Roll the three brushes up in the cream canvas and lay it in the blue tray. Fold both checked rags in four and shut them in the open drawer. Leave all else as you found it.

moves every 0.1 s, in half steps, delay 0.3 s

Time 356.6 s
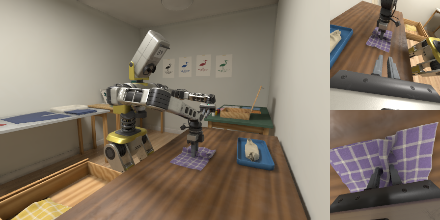C510 R540598466500600500553500585027e493516418 L567559532459550424412500548014e535527621

hold
R497508501499500502494
hold
R499508502502500501496
hold
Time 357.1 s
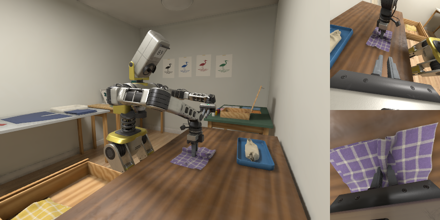C510 R540598466501600500553499585015e493516418 L567559532459550424412500548014e535527621

hold
hold
R499508502499500502496
R499508502499500502504
hold
hold
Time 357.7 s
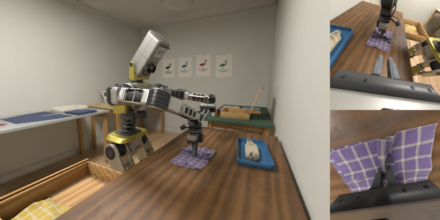C510 R540598466500600500553500585011e493516418 L567559532459550424412500548014e535527621

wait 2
R497494501
R497478501
R500462500500500500504
R502454501
R502452501
